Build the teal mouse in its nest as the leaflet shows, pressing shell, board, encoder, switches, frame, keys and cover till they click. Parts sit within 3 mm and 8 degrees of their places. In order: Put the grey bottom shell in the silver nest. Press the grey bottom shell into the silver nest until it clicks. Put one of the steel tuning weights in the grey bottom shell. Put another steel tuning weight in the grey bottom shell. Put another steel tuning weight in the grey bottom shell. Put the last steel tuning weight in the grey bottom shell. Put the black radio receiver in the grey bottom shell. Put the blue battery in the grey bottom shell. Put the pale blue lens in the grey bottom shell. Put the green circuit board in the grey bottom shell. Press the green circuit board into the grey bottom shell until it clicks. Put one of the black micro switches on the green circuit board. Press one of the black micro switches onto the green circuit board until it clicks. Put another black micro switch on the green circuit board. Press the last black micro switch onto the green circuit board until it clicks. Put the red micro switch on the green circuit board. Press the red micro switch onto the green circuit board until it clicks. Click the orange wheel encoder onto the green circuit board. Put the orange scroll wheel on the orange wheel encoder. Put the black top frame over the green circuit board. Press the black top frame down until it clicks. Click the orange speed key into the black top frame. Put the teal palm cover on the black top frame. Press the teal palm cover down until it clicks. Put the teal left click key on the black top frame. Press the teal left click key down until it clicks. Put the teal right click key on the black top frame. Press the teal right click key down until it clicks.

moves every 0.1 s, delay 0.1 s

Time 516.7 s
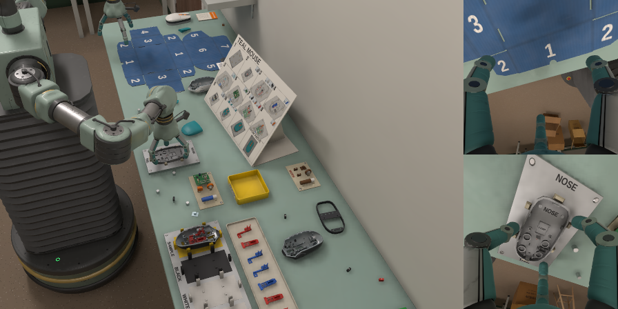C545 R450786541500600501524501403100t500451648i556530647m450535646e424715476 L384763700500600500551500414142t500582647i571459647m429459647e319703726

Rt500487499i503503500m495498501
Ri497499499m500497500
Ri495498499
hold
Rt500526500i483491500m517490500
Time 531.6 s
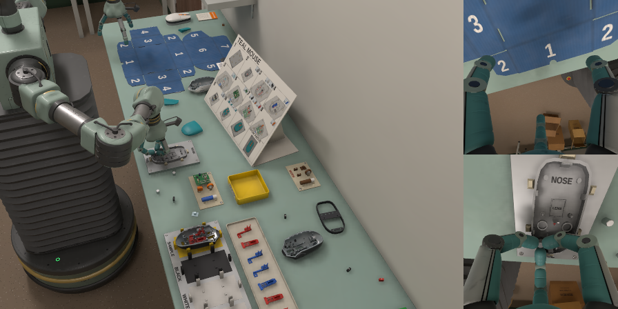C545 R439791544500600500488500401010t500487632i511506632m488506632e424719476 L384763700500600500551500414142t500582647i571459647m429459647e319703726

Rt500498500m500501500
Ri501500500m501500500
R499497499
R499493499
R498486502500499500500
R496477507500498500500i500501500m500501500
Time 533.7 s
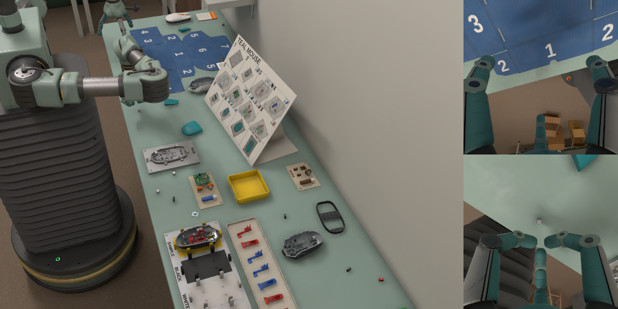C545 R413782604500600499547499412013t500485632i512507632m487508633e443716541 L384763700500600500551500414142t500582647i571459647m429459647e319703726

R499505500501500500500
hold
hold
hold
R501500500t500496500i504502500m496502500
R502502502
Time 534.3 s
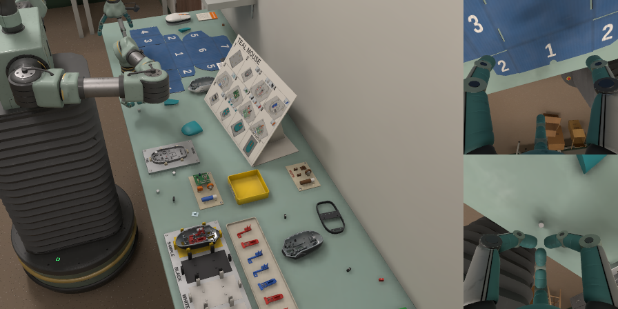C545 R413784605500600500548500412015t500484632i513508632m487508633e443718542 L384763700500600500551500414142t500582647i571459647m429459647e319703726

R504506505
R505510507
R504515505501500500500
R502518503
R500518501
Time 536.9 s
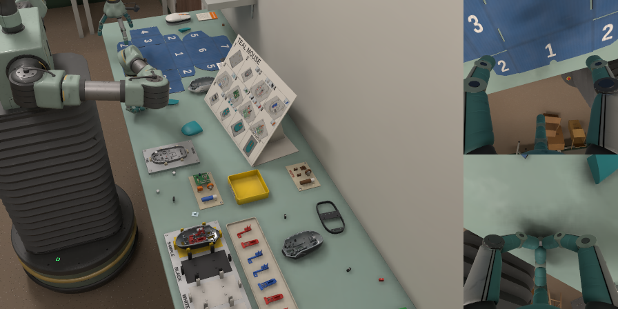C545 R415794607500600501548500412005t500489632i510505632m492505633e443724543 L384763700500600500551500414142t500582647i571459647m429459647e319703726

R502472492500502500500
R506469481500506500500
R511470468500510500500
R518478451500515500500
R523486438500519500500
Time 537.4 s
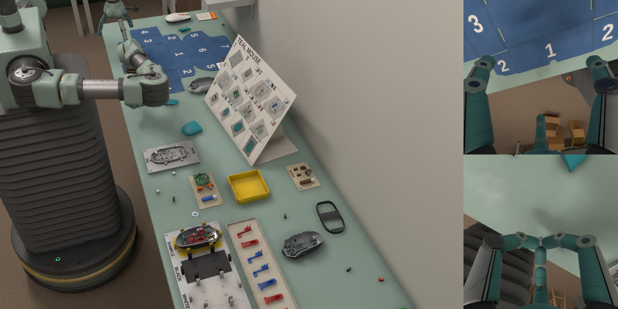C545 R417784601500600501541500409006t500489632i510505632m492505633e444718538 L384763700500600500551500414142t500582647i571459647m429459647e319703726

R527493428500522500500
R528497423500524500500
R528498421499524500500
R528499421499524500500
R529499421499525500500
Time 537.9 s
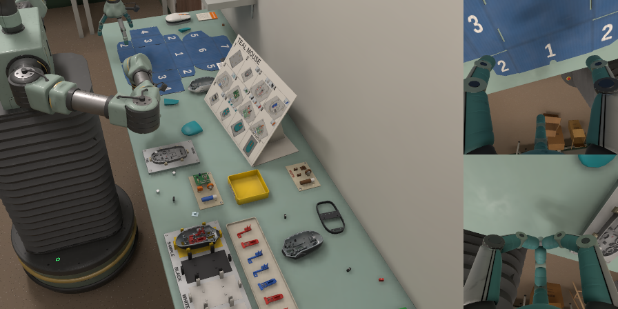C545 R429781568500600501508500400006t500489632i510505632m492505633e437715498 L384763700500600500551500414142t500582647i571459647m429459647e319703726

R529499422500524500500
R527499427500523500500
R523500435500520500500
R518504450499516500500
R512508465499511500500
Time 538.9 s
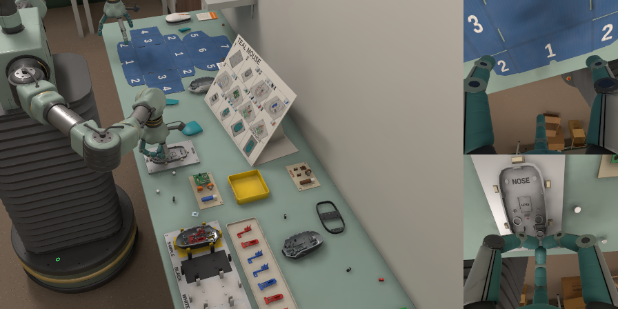C545 R442786535500600500472500404006t500489632i510504632m492505633e418716469 L384763700500600500551500414142t500582647i571459647m429459647e319703726

hold
hold
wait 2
R500499500i497499498m502498499
hold
hold
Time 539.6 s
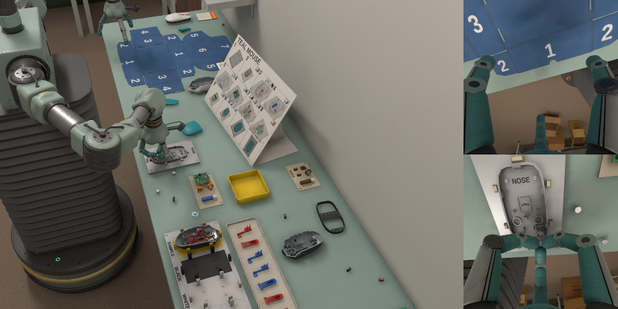C545 R442786535500600500472500404006t500489632i510504632m491505633e418716469 L384763700500600500551500414142t500582647i571459647m429459647e319703726

R499499500
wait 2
R499500500
R498502500
R498504500501499499500
R498506500
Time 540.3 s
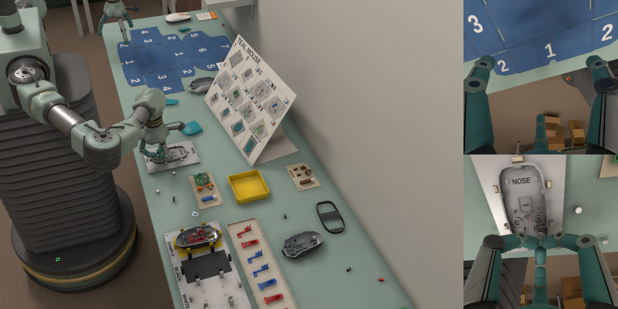C545 R442786535500600500472500404006t500489632i510505632m491505633e419717469 L384763700500600500551500414142t500582647i571459647m429459647e319703726

R498506499
R499506499500500500500
R499505499
R500504500
R499503500
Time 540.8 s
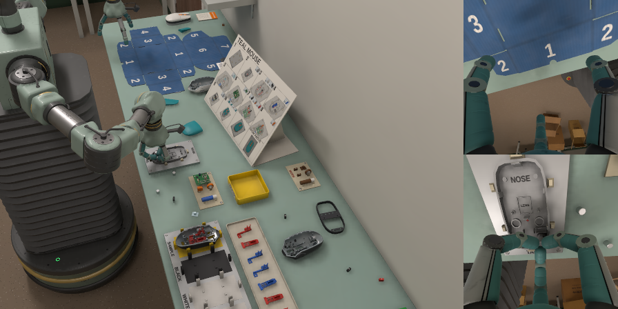C545 R441789535500600500473501404006t500489632i510505632m491505633e418718469 L384763700500600500551500414142t500582647i571459647m429459647e319703726

R499502500
R499502500
R499502500
hold
hold
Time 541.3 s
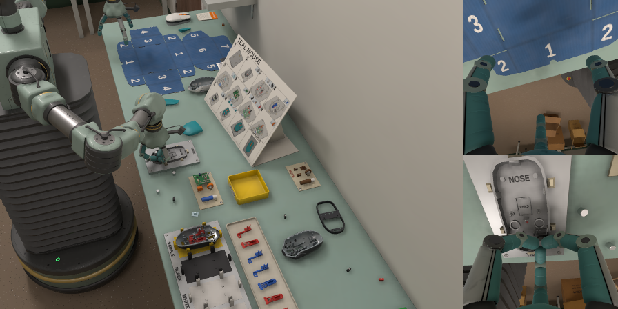C545 R441790535500600500472500404005t500489632i510505632m491505633e419718469 L384763700500600500551500414142t500582647i571459647m429459647e319703726

Rt500503498i497499498m503498498
hold
hold
hold
hold
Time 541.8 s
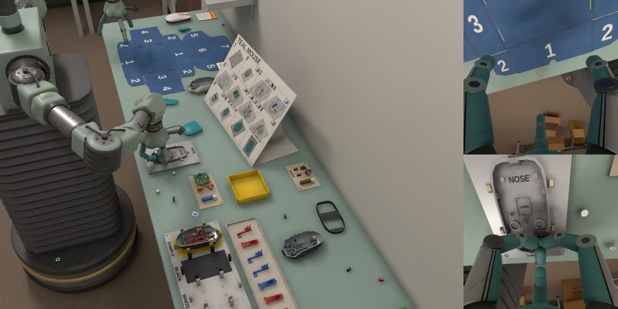C545 R441790535500600500472500404005t500489632i510505632m491505633e419718469 L384763700500600500551500414142t500582647i571459647m429459647e319703726

hold
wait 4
Ri496499498
hold
hold
hold
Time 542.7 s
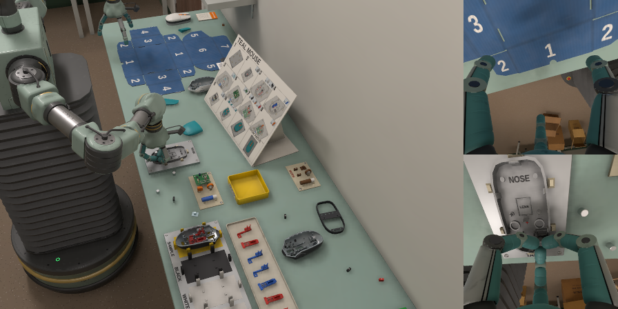C545 R441790535500600500472500404005t500489632i510505632m491505633e419718469 L384763700500600500551500414142t500582647i571459647m429459647e319703726

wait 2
Ri497499498 Lt500496500i496502500m504502500
Rt500501499i499500499m501499499 Lt500488500i489506500m511506500
Rt500499500i501500500m499500500 Lt500488500i490506500m510506500
Rt500498500i502501500m498501500 Lt500490500i491506500m509506500
Rt500497500i503501500m497502500 Lt500494500i491506500m509506500
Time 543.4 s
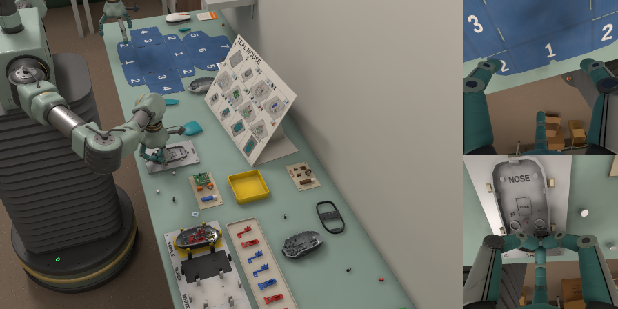C545 R441791535500600500472500404006t500488632i510505632m491505632e419718469 L384763700500600500551500414124t500570647i561465647m439465647e319703726

Lt500495500i490506500m510506500
Ri501501500m497502500 Lt500495500i490505500m510505500
Rm498501500 Lt500494500i490505500m510505500
Lt500493500i490505500m510505500
Lt500492500i490506500m510506500
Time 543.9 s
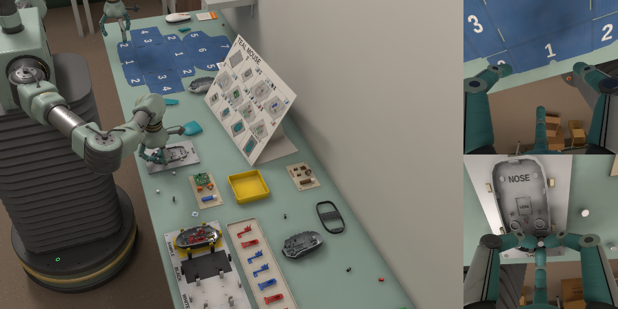C545 R441791535500600500473500404013t500486632i512507632m487507633e419718469 L384763700500600500551500414096t500561647i546473647m454473647e319703726

Lt500491500i490506496m510506496
Lt500491499i490506491m510506491
Lt500491500i489506487m511506487
Lt500490497i490506490m510506490
Lt500488492i491506494m509506494
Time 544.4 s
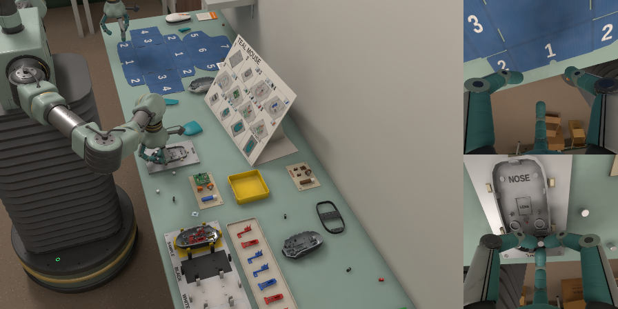C545 R441791535500600500473500404013t500486632i512507632m487507633e419718469 L384763700500600500551500414061t500547647i529483636m471483636e319703726

Lt500488489i491505498m509505498
Lt500488489i495503499m505503499
Lt500490494i495503500m505503500
Lt500493497i495503500m505503500
Lt500495499i496502500m504502500
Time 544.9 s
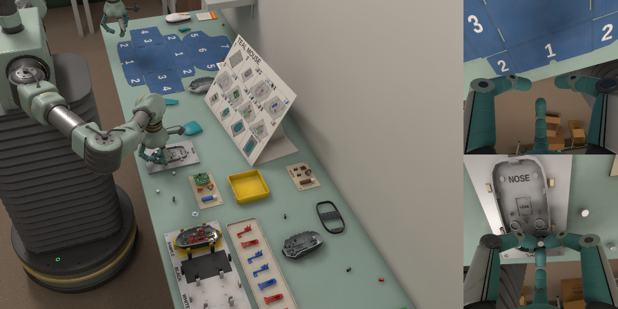C545 R441791535500600500473500404013t500486632i512507632m487507633e419718469 L384763700500600500551500414033t500528633i520489633m480489633e319703726

Lt500495500
Lt500495500
Lt500497499i498501499m502501499
Lt500494497i492505495m508505495
L500499499t500499499i498501499m502501499
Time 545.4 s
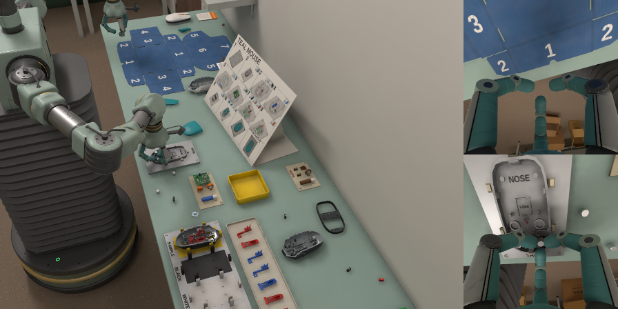C545 R441791535500600500473500404013t500486632i512507632m487507633e419718469 L384763700500600500551500414023t500522632i516491632m484491632e319703726

R499496499 L502499494500503500500t500495498i495503497m505503497
R499492499 L505499486500507500500t500500502i505497503m495497503
R500484498 L511499472500514500500
R500476496500501500500 L518500457500520500500
R501466490500502500500 L526504442500528500500i502499501m498499501
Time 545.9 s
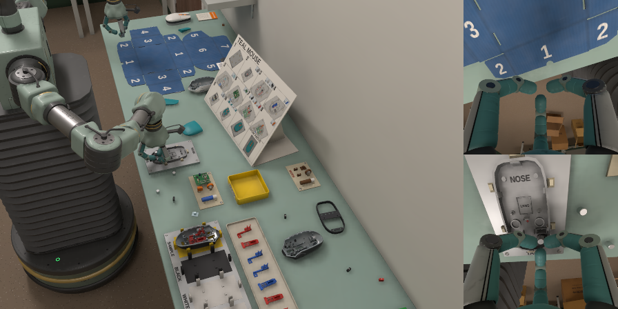C545 R441789535500600500473501404013t500486632i512507632m487507633e418718469 L386763696500600500545500411019t500519632i515492632m485492632e322703726

R502459485500503500500 L530510432500533500500
R504455478500504500500 L530519431500533499500
R505454474500505500500 L526526438499530499500
R505458473500506500500 L519525453499523499500
R504464476500505500500 L512519468499516500500
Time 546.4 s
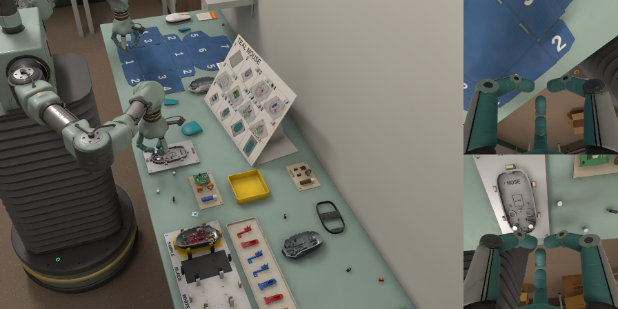C545 R443772527501600500468501405013t500486632i512507632m487507633e412710463 L398770669500600501501501400022t500519633i516491633m484491633e353702719

R502474482500504500500 L506510482
R501483488
R500491493 L500501498
R500495497
hold
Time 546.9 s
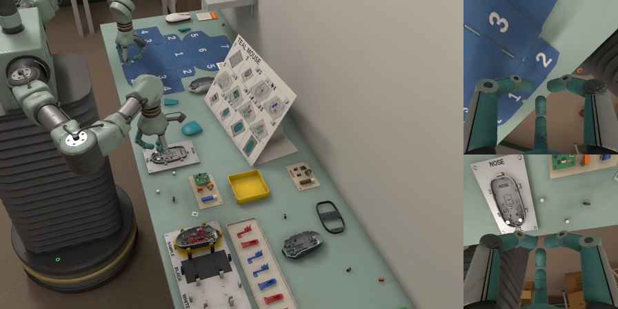C545 R444763521501600501463501407013t500486632i512507632m487507633e408708460 L401774662500600500491500400022t500519633i516491633m484491633e358703717

hold
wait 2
R498499501500501500500
L498499502
hold
R499498500
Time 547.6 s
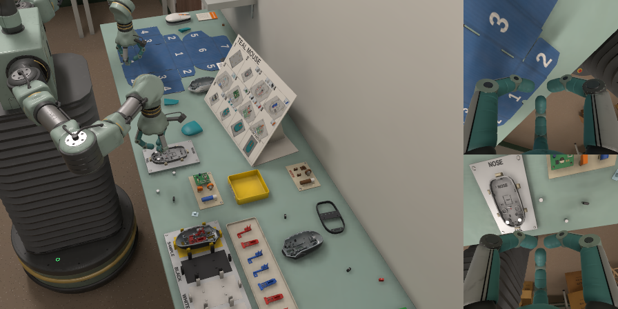C545 R444763521500600501463501407013t500486632i512507632m487507633e408708460 L401774663500600500491500400022t500519633i516491633m484491633e357703717

hold
hold
hold
hold
B499497501
B498492504
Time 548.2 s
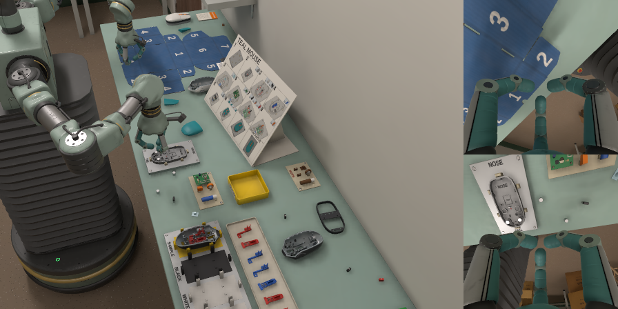C545 R444763521500600501463501407013t500486632i512507632m487507633e408708460 L401774663500600500491500400022t500519633i516491633m484491633e357703717

B496486507
B495480510
B493474513
B492469516
B490464518
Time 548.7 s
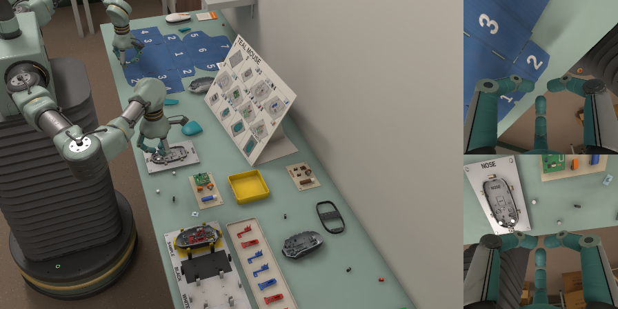C545 R447763515500600500466501406013t500486632i512507632m487507633e412708454 L398774656500600500494500400022t500519633i516491633m484491633e354703709

B489458520
B488453523
B488449525
B487445527
B485441529
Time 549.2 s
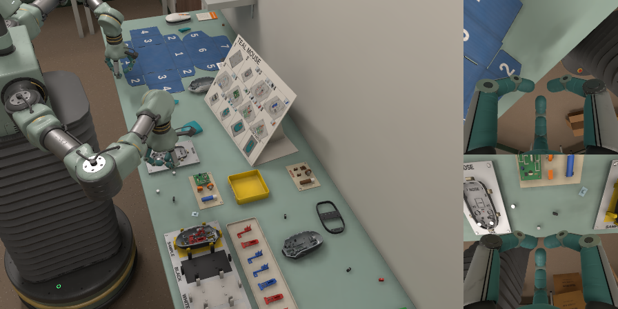C545 R454763501501600501474501404013t500486632i512507632m487507633e424708438 L394774637500600500503500400022t500519633i516491633m484491633e346703688

L500499499 B484438531
B484435532
R499499499 B484433533
B483431534
B483429535
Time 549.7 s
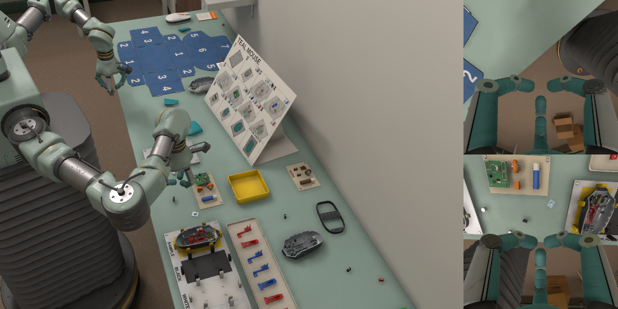C545 R467763481500600501485501401013t500486632i512507632m487507633e444708416 L391774609500600500514500401022t500519633i516491633m484491633e337703655

B483427536
B482427536
B482427536
B482427535
B483428535
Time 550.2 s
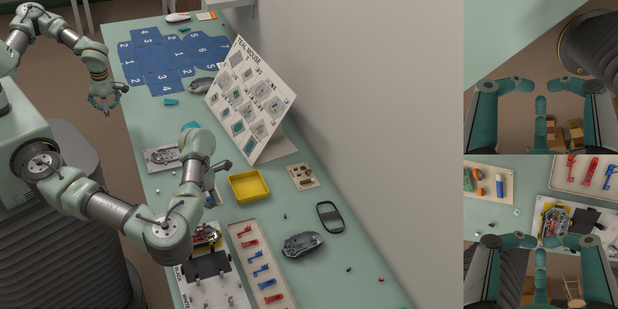C545 R485763459500600501500501400013t500486632i512507632m487507633e475708389 L392774575500600500528500404022t500519633i516491633m484491633e332703609

B483429535
B483431534
B484433533
B485436531
B485440530
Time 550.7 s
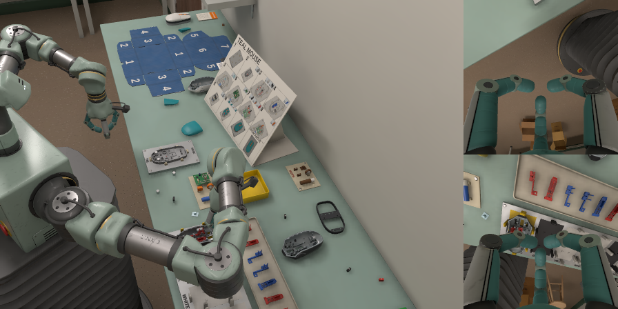C545 R504763443500600501512501401013t500486632i512507632m487507633e502708372 L397774546500600500540500408022t500519633i516491633m484491633e333703573

B486443528
B487447527
B488451524
B488456522
B490461519
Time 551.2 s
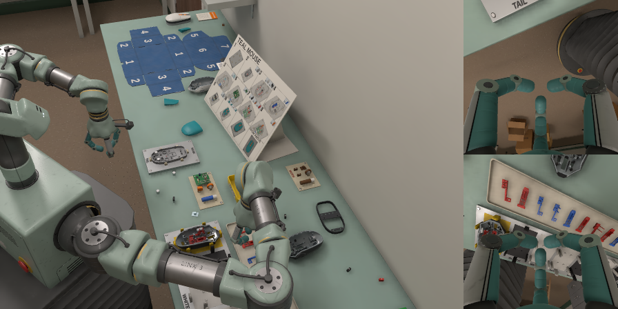C545 R518763433500600501521501402013t500486632i512507632m487507633e520708364 L402774527500600500548500412022t500519633i516491633m484491633e335703550

B491466517
B493471514
B494477512
B495483509
B497489506
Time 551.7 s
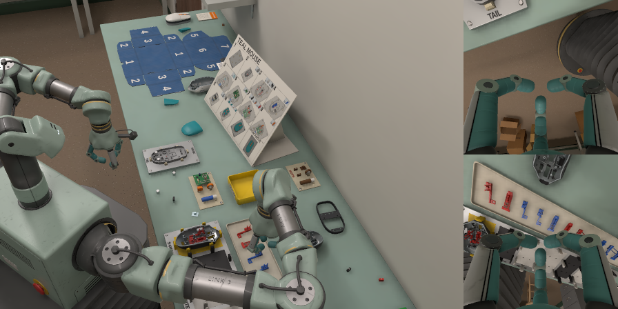C545 R527763427500600501526501404013t500486632i512507632m487507633e535708357 L407774514500600500553500415022t500519633i516491633m484491633e339703531

B498495502
hold
hold
hold
hold
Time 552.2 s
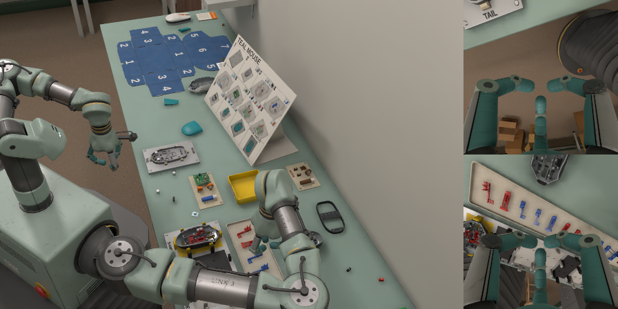C545 R527763427500600501527501404013t500486632i512507632m487507633e536708357 L406774513500600500553500415022t500519633i516491633m484491633e339703530

hold
hold
hold
hold
L504499498500501500500
L511499496
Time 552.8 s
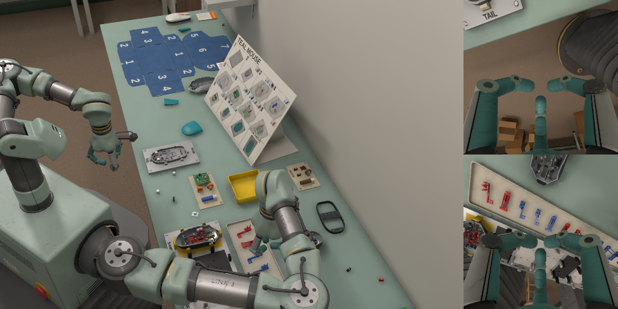C545 R528763427500600501527501404013t500486632i512507632m487507633e536708356 L407774513500600500553500415022t500519633i516491633m484491633e340703530

L525499491500503500500
L538499487500505500500
L553499483500507500500
L563500480500508499500
L563504480500508499500
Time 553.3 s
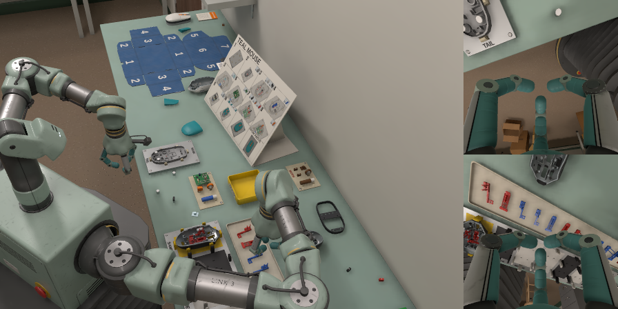C545 R528763427500600501527501404013t500486632i512507632m487507633e536708357 L423774508499600500547500412022t500519633i516491633m484491633e358703532

L556509481500507499500
L541517486500505499500
L526522490500504499500
L513522495
L505517498
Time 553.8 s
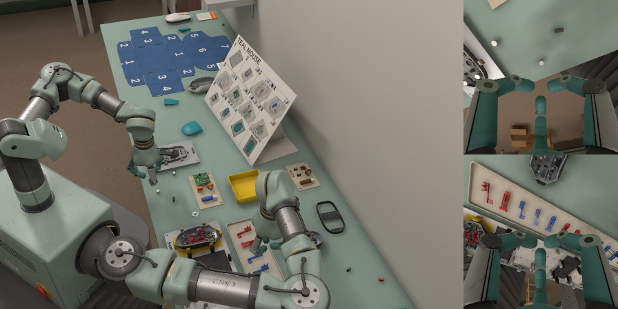C545 R528763427500600501527501404013t500486632i512507632m487507633e536708357 L440781502500600500540500408022t500519633i516491633m484491633e377707530

hold
hold
hold
hold
L501501500
L504503499
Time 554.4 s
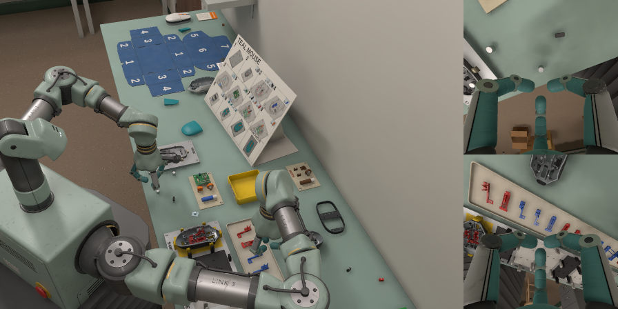C545 R528763427500600501527501404013t500486632i512507632m487507633e536708356 L441784502500600500540500408022t500519633i516491633m484491633e378709530

L507507499
L510510498
L508515498
L505519498
L501520499
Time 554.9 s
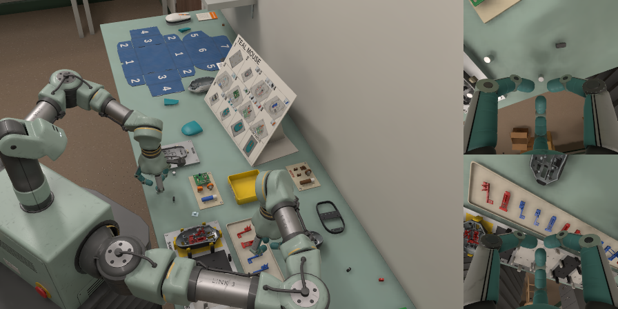C545 R528763427500600501527501404013t500486632i512507632m487507633e536708356 L444789502500600500540500408022t500519633i516491633m484491633e381713529

L500517499
L499513500
L499508500
L499504500
hold
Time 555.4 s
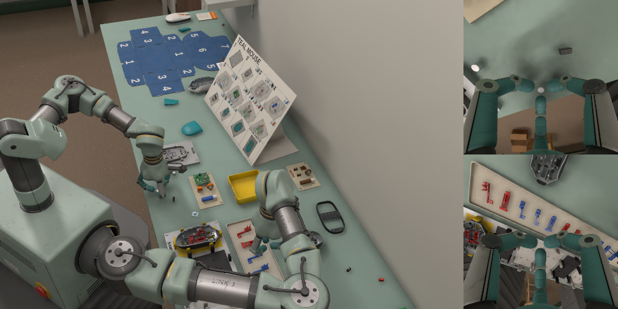C545 R528763427500600501527501404013t500486632i512507632m487507633e536708356 L445794502500600500540500408022t500519633i516491633m484491633e382716529

hold
hold
Lt500495500i496502500m504502500
Lt500494500
Li495503500m505503500
Lt500495500i495503500m505503500
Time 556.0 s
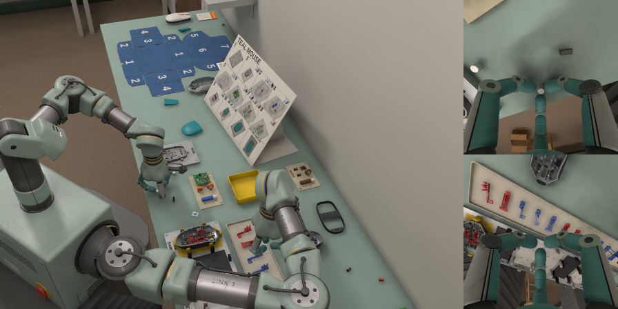C545 R528763427500600501527501404013t500486632i512507632m487507633e536708356 L445795502500600500540500408013t500514633i513492633m487492633e382717529

Lt500496500i495503500m505503500
Lt500495500i495503500m505503500
Lt500501499i498501499m500500499
Lt500498498i497502497m503502497
L498499500t500496496i495503495m506503495
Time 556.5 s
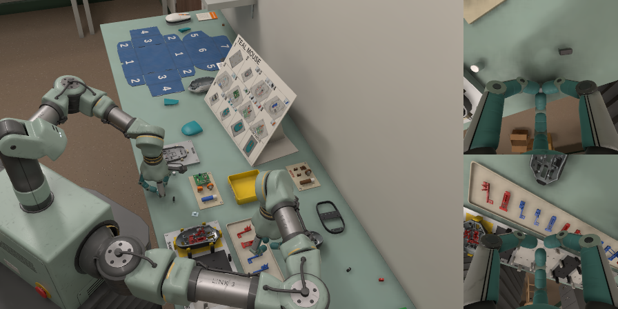C545 R528763427500600501527501404013t500486632i512507632m487507633e536708356 L445794502500600500540500408007t500511633i509495633m490494633e382716529

L498496499t500497499i498501498m504502498
L498491500t500497499i497501498m504502498
L499482501500499500500t500498499
L499474505500497500500i497502498
L499470515500492500500i498502498m503502498
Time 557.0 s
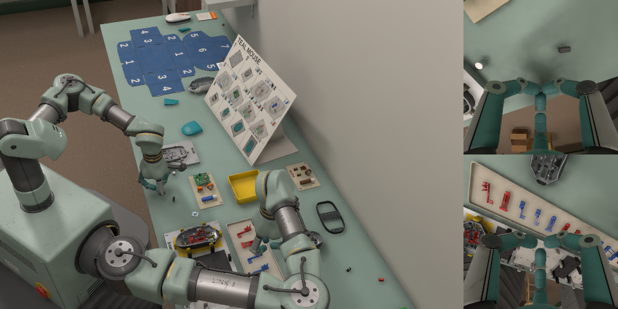C545 R528763427500600501527501404013t500486632i512507632m487507633e536708357 L445791502500600500540500409005t500511633i509495632m491494633e382715529

L499470527500486500500
L499476544500477500500
L499483558500470500500
L499490569500464500500
L499495573501462500500
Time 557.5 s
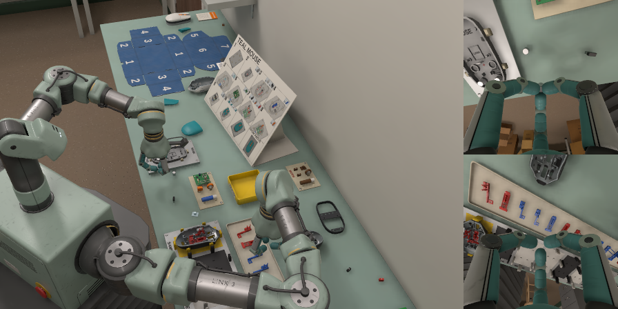C545 R528763427500600501527501404013t500486632i512507632m487507633e536708357 L445781520500600500568500426005t500511633i509495632m491494633e376709530

L499498569501464500500
L499500560501469500500
L498504545501476499500t500497497i497502498m503503497
L498508531501483499500i496502498
L498510518t500498498i497501499m502502498
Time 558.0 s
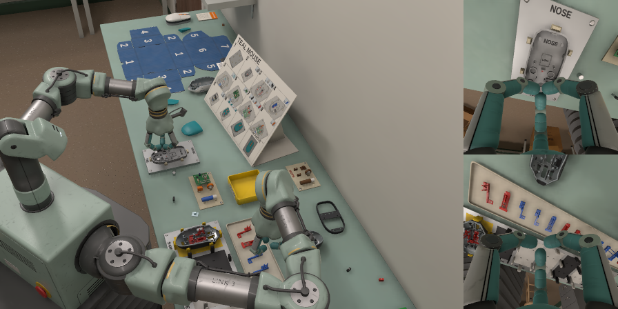C545 R528763427500600501527501404013t500486632i512507632m487507633e536708356 L445782544500600500592500460005t500511632i509495632m491495633e376711530

L499510508500496500500
L499507502i497502498m503502498
hold
L499500500501500500500
hold
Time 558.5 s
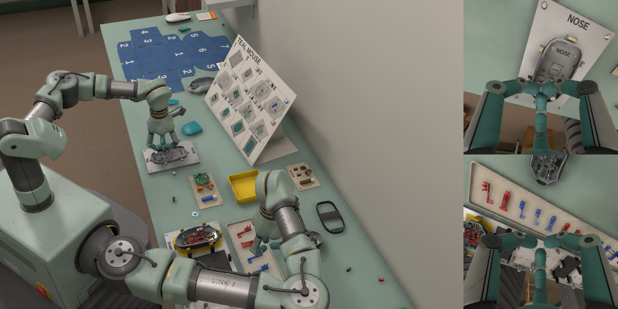C545 R528763427500600501527501404013t500486632i512507632m487507633e536708356 L445785546500600500593500464005t500511632i509495633m490495633e377713530

hold
hold
L499500500
L500502500499500499500
L500504501
L500506500
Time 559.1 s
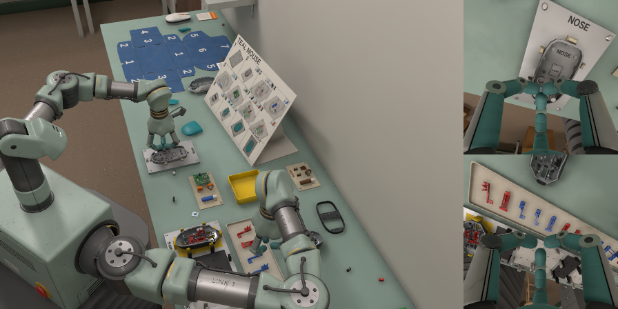C545 R528763427500600501527501404013t500486632i512507632m487507633e536708356 L446786546500600500593500464005t500511632i509495633m490495633e377713530

L499506500
L499507499
L498505499
L499504499
L499502500
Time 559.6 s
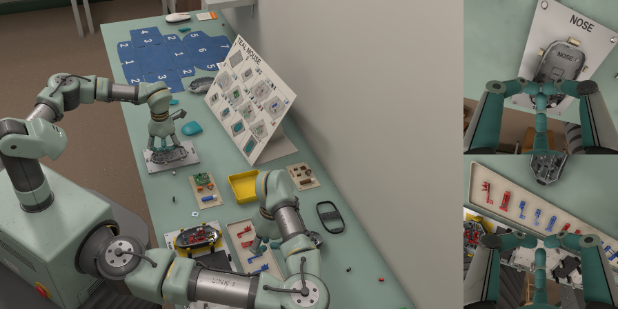C545 R528763427500600501527501404013t500486632i512507632m487507633e536708356 L446789546501600500593499464005t500511632i509495633m490495633e378715530

L499502500
L499502500t500498499i497503496m503501498
L499503500t500498500i497503497
Lm504501498
Lt500498499i497502498
